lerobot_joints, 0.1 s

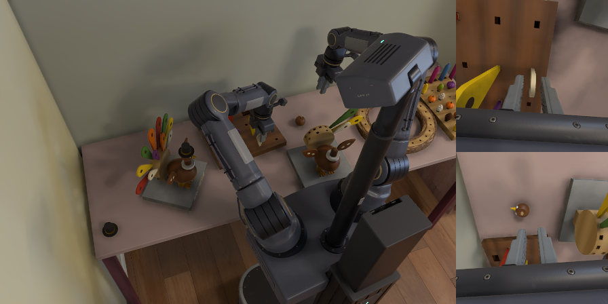R joints -2 24 -7 91 -10 64 -90, 481 -257 212, 1 14 -99, -100 1 -1, 16. L joints -3 58 35 92 -56 62 155, 465 1 82, 0 0 -100, -100 0 0, 24. Torso joints 525. Base. Camera -413 538 1318, 55 -25 -79, -42 -91 0
{"right_j1.pos": -1.5, "right_j2.pos": 23.7, "right_j3.pos": -7.0, "right_j4.pos": 91.5, "right_j5.pos": -10.3, "right_j6.pos": 63.8, "right_j7.pos": -90.1, "right_grip.pos": 14, "left_j1.pos": -2.6, "left_j2.pos": 57.7, "left_j3.pos": 35.3, "left_j4.pos": 92.3, "left_j5.pos": -55.9, "left_j6.pos": 62.4, "left_j7.pos": 154.8, "left_grip.pos": 21, "t1.pos": 525.4, "forward.pos": 0.0, "left.pos": 0.0, "turn_left.pos": 0.0}

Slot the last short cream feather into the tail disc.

{"right_j1.pos": -1.5, "right_j2.pos": 23.7, "right_j3.pos": -7.0, "right_j4.pos": 91.5, "right_j5.pos": -10.3, "right_j6.pos": 63.8, "right_j7.pos": -90.1, "right_grip.pos": 14, "left_j1.pos": -2.6, "left_j2.pos": 57.7, "left_j3.pos": 35.3, "left_j4.pos": 92.2, "left_j5.pos": -55.8, "left_j6.pos": 62.5, "left_j7.pos": 154.7, "left_grip.pos": 0, "t1.pos": 525.4, "forward.pos": -0.1, "left.pos": 0.0, "turn_left.pos": 0.0}
